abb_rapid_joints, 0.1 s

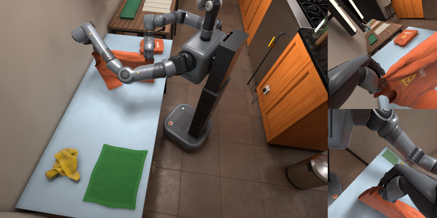R joints 77 28 -52 116 101 -75 -19, 335 157 1047, 0 0 -100, -50 86 0, 0, tips 17 43 121, 25 58 124, 6 59 124, -13 54 121. L joints 55 59 -20 73 93 -90 -41, 654 341 1050, 0 0 -100, -50 86 0, 1, tips 18 -42 121, 25 -60 124, 6 -60 124, -13 -54 121. Torso joints 615. Base. Camera -284 856 1841, 31 -44 -84, -79 -61 2
T_ROB_R: MoveAbsJ [76.6,27.5,-52.2,116.5,101.5,-75.3,-18.8], vmax, fine, tool0;
T_ROB_R: g_MoveTo 0.0;
T_ROB_R: Set_thumb [17.5,42.5,121.0];
T_ROB_R: Set_index [24.5,58.4,124.3];
T_ROB_R: Set_middle [5.6,58.8,124.3];
T_ROB_R: Set_ring [-13.2,53.9,121.3];
T_ROB_L: MoveAbsJ [55.3,59.1,-19.6,73.2,92.7,-90.4,-40.7], vmax, fine, tool0;
T_ROB_L: g_MoveTo 1.3;
T_ROB_L: Set_thumb [18.0,-42.1,121.2];
T_ROB_L: Set_index [24.7,-59.8,124.5];
T_ROB_L: Set_middle [5.6,-59.8,124.1];
T_ROB_L: Set_ring [-13.2,-54.3,121.4];
Set_torso [614.7];
Set_base [0.0,0.0,0.0];

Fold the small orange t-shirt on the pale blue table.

T_ROB_R: MoveAbsJ [77.3,29.3,-48.9,116.0,104.8,-78.1,-19.6], vmax, fine, tool0;
T_ROB_R: Set_thumb [20.4,61.5,112.0];
T_ROB_R: Set_index [23.5,43.4,118.3];
T_ROB_R: Set_middle [5.6,51.5,121.1];
T_ROB_R: Set_ring [-13.4,54.4,121.2];
T_ROB_L: MoveAbsJ [59.7,57.4,-20.8,70.8,91.7,-91.8,-39.4], vmax, fine, tool0;
T_ROB_L: g_MoveTo 0.0;
T_ROB_L: Set_thumb [20.0,-60.8,112.8];
T_ROB_L: Set_index [23.6,-44.7,118.4];
T_ROB_L: Set_middle [5.6,-52.3,120.9];
T_ROB_L: Set_ring [-13.3,-54.1,121.3];
